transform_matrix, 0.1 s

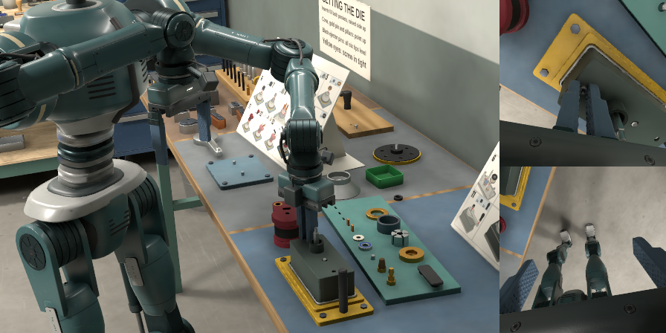R 392 -139 326, 0 0 -100, 0 -100 0, 110. L 512 67 85, 0 0 -100, 97 -25 0, 9. Base. Camera 1243 -1143 832, -53 75 -39, 83 56 -6
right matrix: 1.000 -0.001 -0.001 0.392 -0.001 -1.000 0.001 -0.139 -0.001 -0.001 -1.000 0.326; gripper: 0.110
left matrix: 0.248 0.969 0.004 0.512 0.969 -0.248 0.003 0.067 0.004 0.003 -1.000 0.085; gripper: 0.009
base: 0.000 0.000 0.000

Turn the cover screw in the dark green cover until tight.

left matrix: 0.673 0.740 0.000 0.513 0.740 -0.673 0.002 0.067 0.002 -0.002 -1.000 0.085; gripper: 0.000
